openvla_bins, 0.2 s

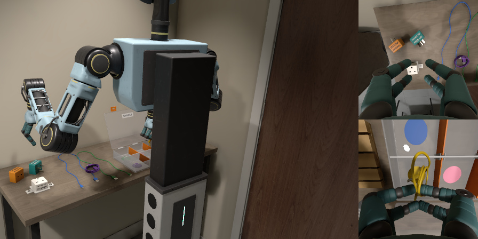R -148 114 1640, -8 94 32, -71 17 -68, 2, tips 19 -10 106, 19 8 105, -19 5 110, -19 -5 110. L -574 83 1245, -8 94 32, 78 -14 61, 26, tips 19 21 131, 19 -21 131, -19 -21 131, -19 21 131. Base. Camera 1465, 8 -94 -33

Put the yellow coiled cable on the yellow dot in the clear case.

134 133 136 128 128 128 0 128 128 128 128 128 128 128 128 128 128 128 128 128 128 128 128 128 128 60 128 128 128 128 128 128 128 128 128 128 128 128 128 128 128
